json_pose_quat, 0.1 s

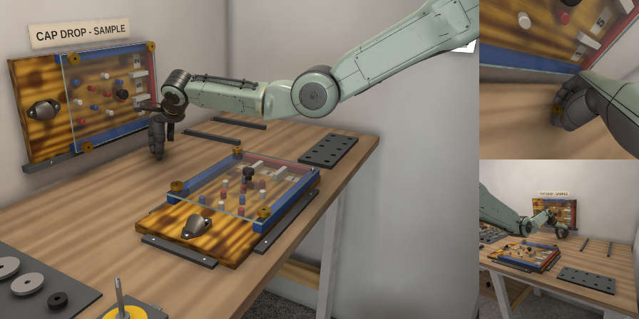R 660 554 21, 8 12 -99, 100 0 8, 24, tips 20 36 149, 31 79 150, 8 78 150, -13 48 79. Base. Camera -454 685 455, 87 -30 -39, -33 -95 0
{"arm": {"position": [0.660, 0.554, 0.021], "rotation": [0.015, -0.705, -0.705, -0.071], "gripper": 0.024, "thumb": [0.020, 0.036, 0.149], "index": [0.031, 0.079, 0.150], "middle": [0.008, 0.078, 0.150], "ring": [-0.013, 0.048, 0.079]}, "base": [0.000, 0.000, 0.000]}

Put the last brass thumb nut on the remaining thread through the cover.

{"arm": {"gripper": 0.007, "thumb": [0.020, 0.036, 0.148], "index": [0.031, 0.075, 0.150], "middle": [0.008, 0.077, 0.149], "ring": [-0.013, 0.049, 0.079]}}
